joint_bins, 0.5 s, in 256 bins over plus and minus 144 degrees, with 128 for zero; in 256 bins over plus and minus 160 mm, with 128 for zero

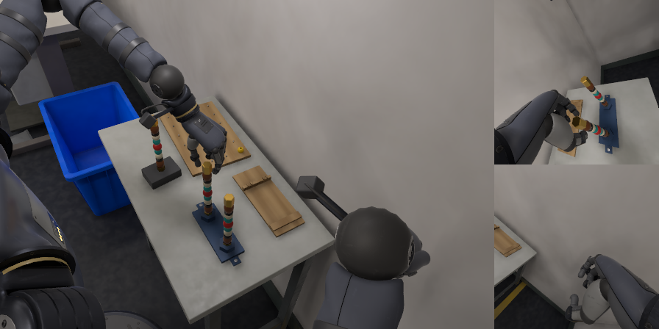R joints 132 82 -106 113 -94 79 -148, 478 -391 385, 0 0 -100, 100 0 0, 21, tips 16 22 106, 17 73 107, 6 44 74, -10 40 66, -22 39 59. L joints 118 34 -126 114 101 -28 7, 473 43 223, -2 0 -100, -43 90 1, 18, tips 15 -24 124, 15 -70 126, 6 -43 74, -10 -40 66, -21 -39 59. Torso joints 727. Base. Camera 143 -465 895, 45 50 -74, 78 -62 6

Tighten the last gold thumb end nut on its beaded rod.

128 128 128 128 128 128 128 56 128 128 128 128 128 128 128 128 128 128 128 128 128 128 128 123 127 136 135 95 107 184 48 128 128 128 128 128 128 128 128 128 128 128 128 128 128 128 128 128 128 128
